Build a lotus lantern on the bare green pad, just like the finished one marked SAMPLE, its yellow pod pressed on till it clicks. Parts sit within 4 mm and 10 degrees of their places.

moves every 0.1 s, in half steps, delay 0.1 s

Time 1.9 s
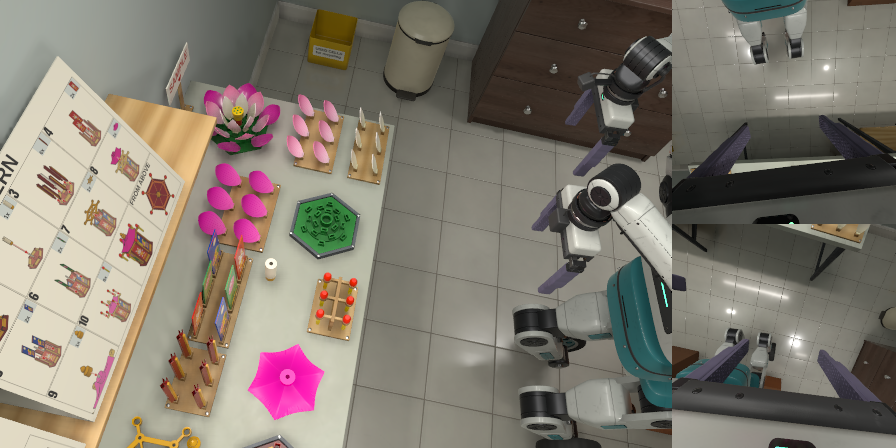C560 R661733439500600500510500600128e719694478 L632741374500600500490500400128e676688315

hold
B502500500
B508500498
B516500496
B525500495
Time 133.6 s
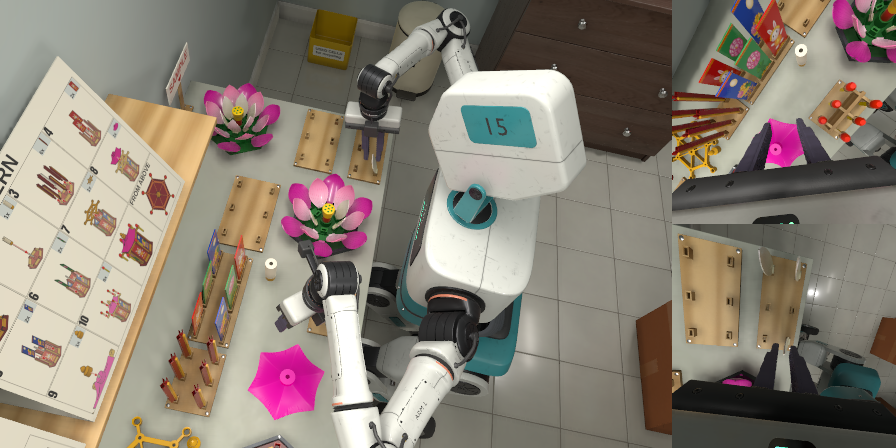C560 R561794469516599496597483481020e600736526 L510779352477597507582516556046e539727275

hold
hold
hold
hold
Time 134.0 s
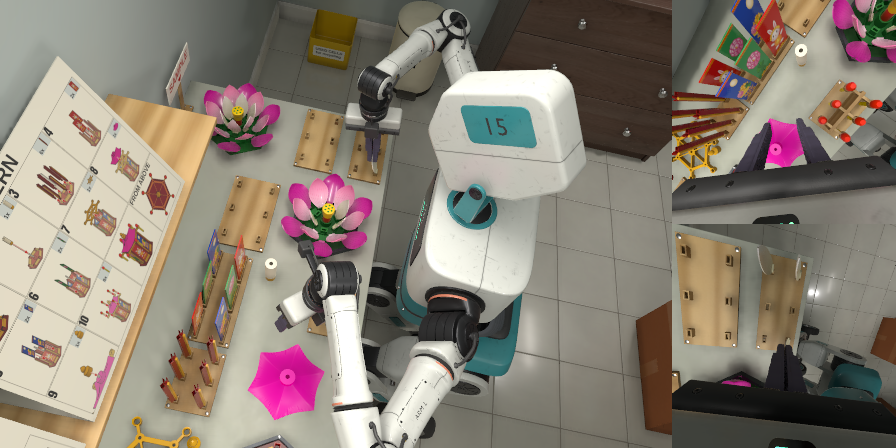C560 R561794469516599496597484481002e601736526 L510779352477597507582516556046e539727275

R500498500
R498482500
R496458499
R489426493502502500500
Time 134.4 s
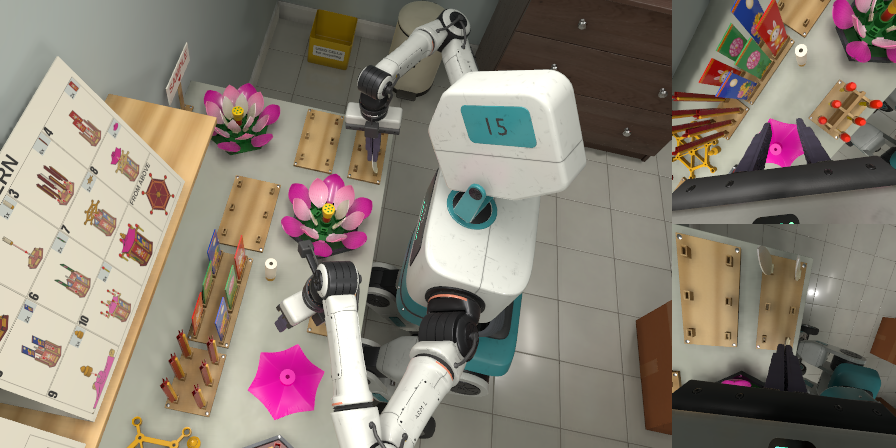C560 R561793469516599496597483481002e600736526 L510779352477597507582516556046e539727275

R477402484502508500500e470448480
R456402462502516500500
R435420440501524502500
R417456423501532502500
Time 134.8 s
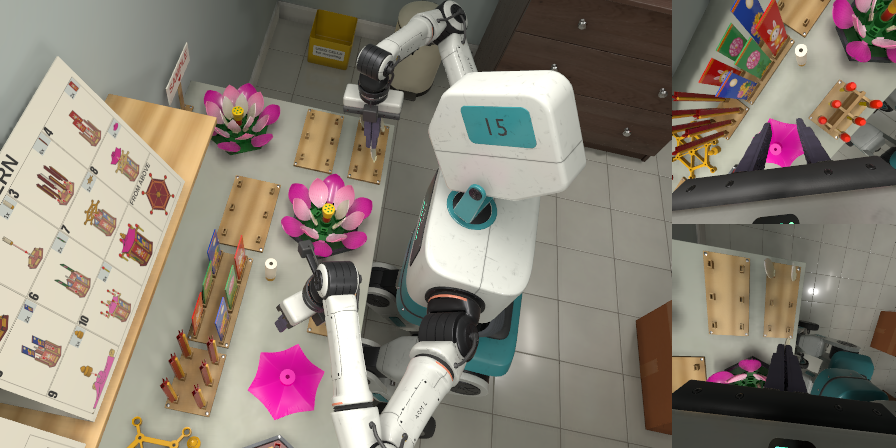C560 R555774465515599496595485474002e593726522 L510779352477597507582516556046e539727275

R407490412501538504500e415460437
R405516410501538504500e418472434
R409534411500536506500e424486435
R422560424499532506500e435504446
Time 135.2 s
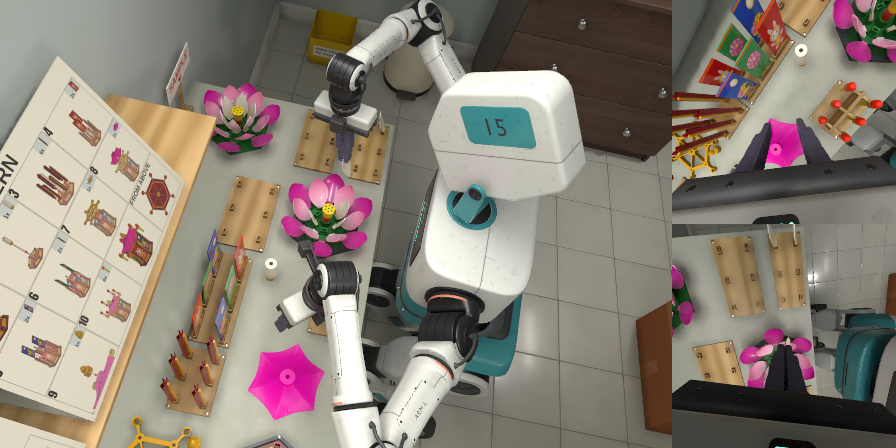C560 R536769447513599495586486450002e574717508 L510779352476597507582516556046e539727275

R441576441499526504500
R465568466499516504500
R486552488
R498530500
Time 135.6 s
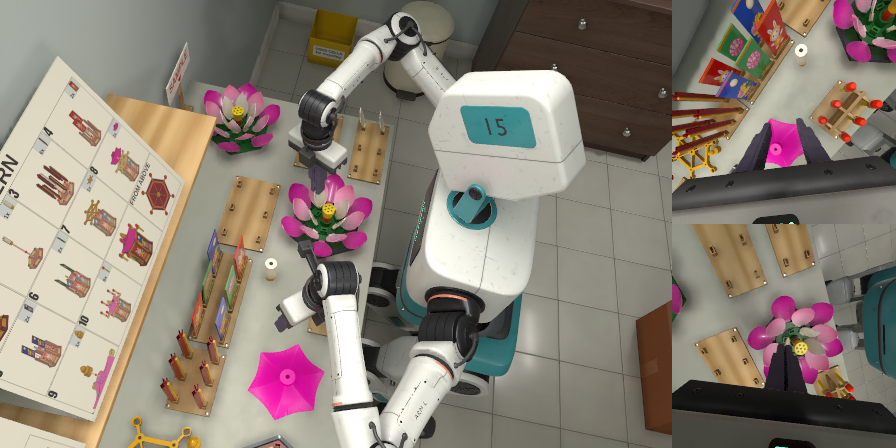C560 R523783434510599493575488435002e563719498 L510779352477597507582516556046e539727275

hold
hold
hold
R500502500
R498504500
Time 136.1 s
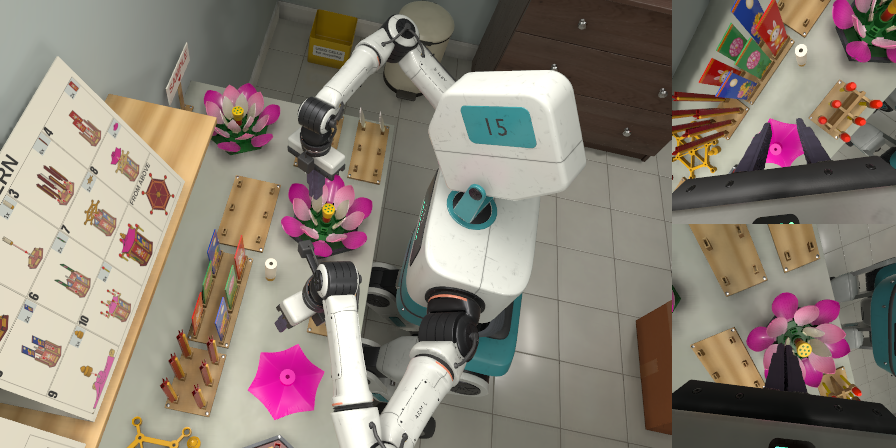C560 R523787434508599493575489435002e562721499 L510779352477597507582516556046e539727275

R498508500
R500512500
R500514500
R500514500
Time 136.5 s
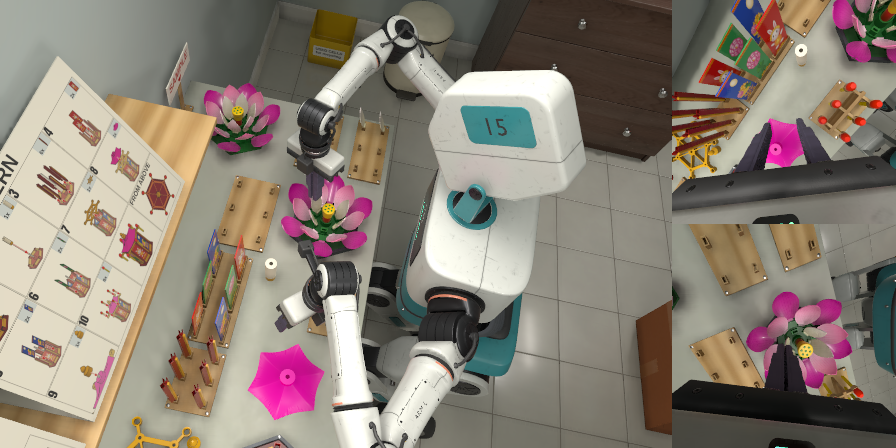C560 R523788434509599493575489435002e562722499 L510779352477597507582516556046e539727275

R500510500
hold
hold
hold
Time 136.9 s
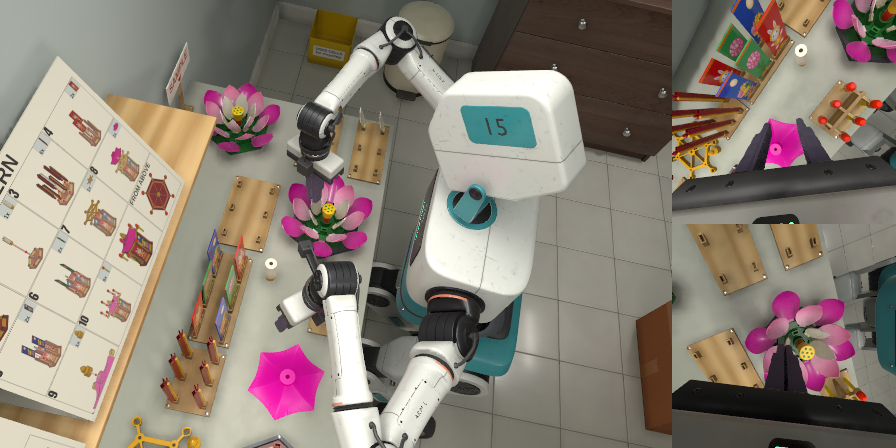C560 R523790434509599493575489435002e562723499 L510779352477597507582516556046e539727275

R500500500500500502512
hold
hold
R500500500
R500490502
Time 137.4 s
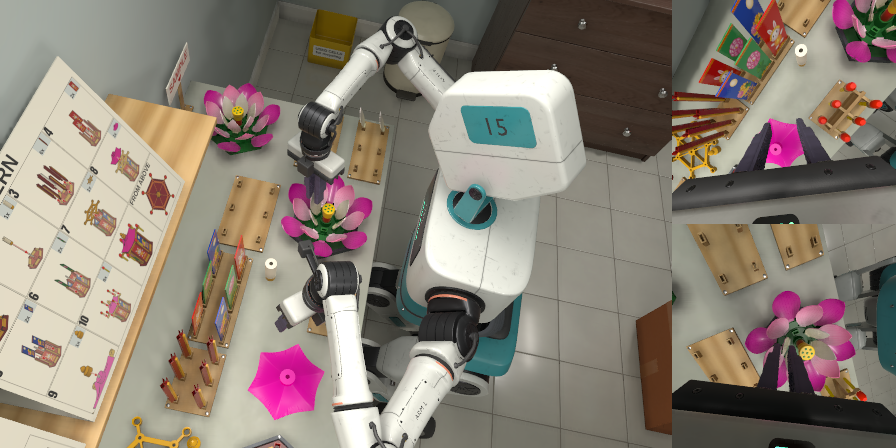C560 R523790434508599492575489435014e562723500 L510779352477597507582516556046e539727275

R497468503
R502446515500498498506
R512430532500494498500
R528436559500488500500
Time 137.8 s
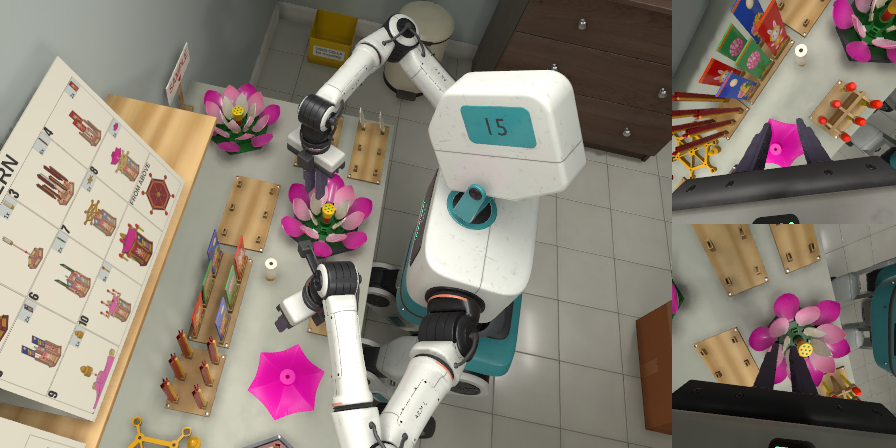C560 R523784435508599493576489435020e563720500 L510779352477597507582516556046e539727275

R547456584500482498500e562496555
R559480600499478496500e574510564
R562496605499478496500e582524566
R564506605500478498500e585532561
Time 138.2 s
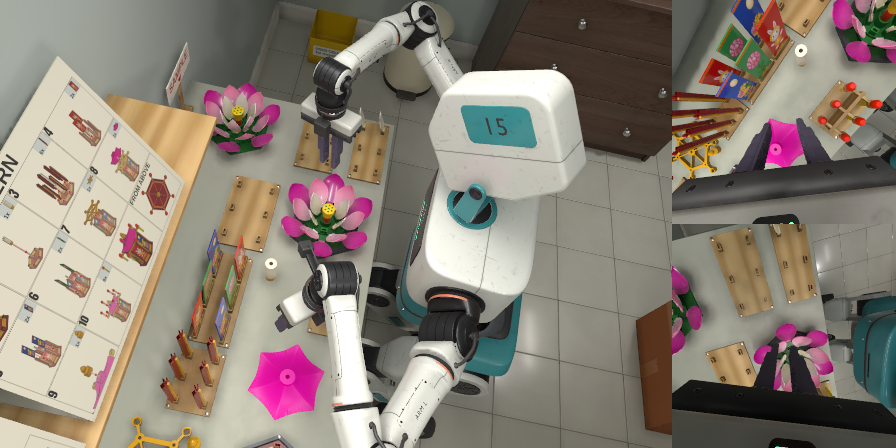C560 R532774452510599493583488445020e576720511 L510779352477597507582516556046e539727275

R566508606500478498500e587536553
R566508606501476496500e588538545
R566510606501476494500e588540537
R566510606501478496500e588542529
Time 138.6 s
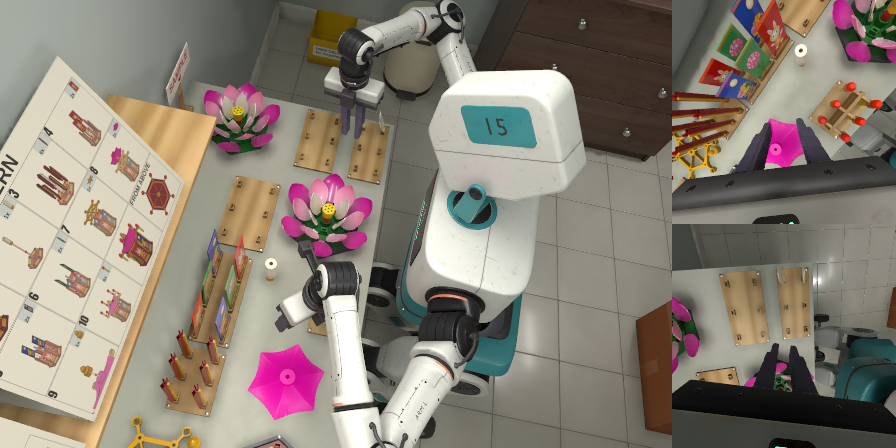C560 R546775475512599494591487460020e596728523 L510779352477597507582516556046e539727275

R566512604501478496500e588538520
R564522597501480496500e583538513
R557540583501482496500e575538507
R543548557501486496500e557532502
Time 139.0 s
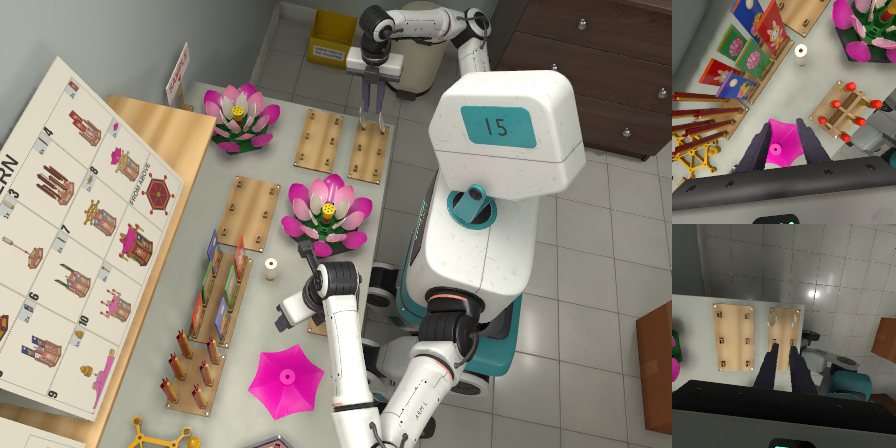C560 R560778497514599495596485475020e616737528 L510779352477597507582516556046e539727275

R523544524e533520500
R509530506
R502514500
hold
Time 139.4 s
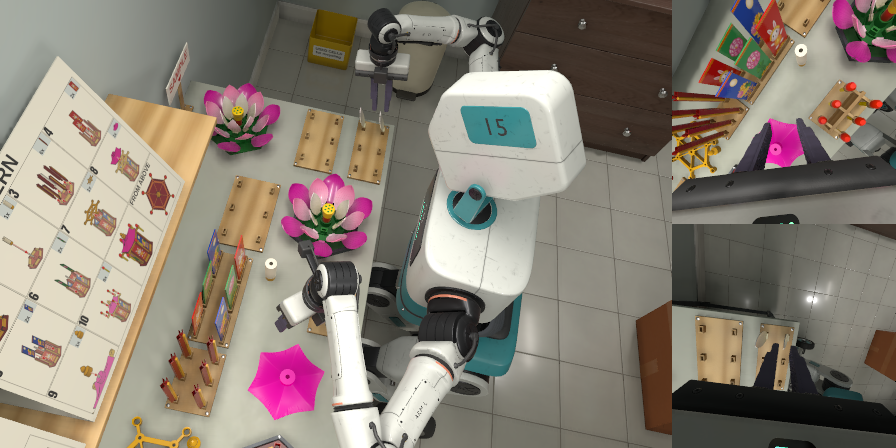C560 R567787504516599496597484481020e625742528 L510779352477597507582516556046e539727275

hold
hold
R502510500
R504522499
